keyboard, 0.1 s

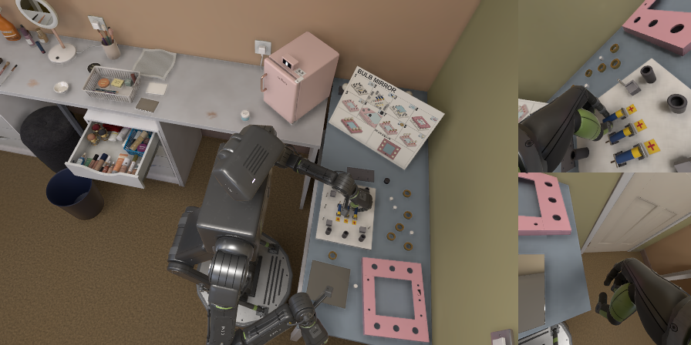R 183 1353 148, -9 98 18, 58 20 -79, 6, tips 18 32 106, 18 62 108, 7 43 74, -10 40 66, -21 39 60. L 407 1399 613, -3 100 9, -98 -5 17, 1, tips 15 -35 124, 16 -57 125, 7 -45 63, -10 -43 56, -22 -42 51. Base. Camera 1441, 0 87 49, 100 0 0

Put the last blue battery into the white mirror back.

L> f2 k1 x1
